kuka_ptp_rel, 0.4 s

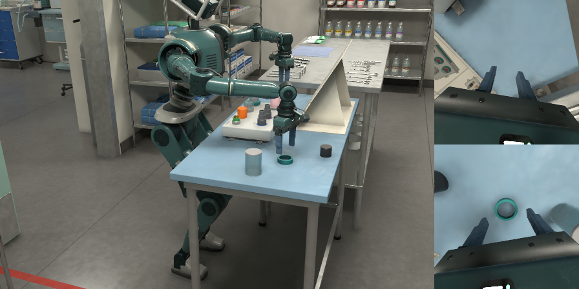R joints 86 51 -92 70 -91 85 34, 548 -379 61, 0 0 -100, -26 -97 0, 82. L joints 89 77 -86 124 -89 92 -88, 360 318 115, 0 -1 -100, -71 71 -1, 43. Torso joints 378. Base. Camera 918 -1915 728, -36 85 -38, 93 37 -3

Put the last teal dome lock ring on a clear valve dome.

R: PTP_REL {A1 -1.12, A2 -0.20, A3 -0.16, A4 -0.28, A5 -0.29, A6 -1.20, A7 -0.04}
SET_base({forward 0.6, left 0.0, turn_left 0.00})
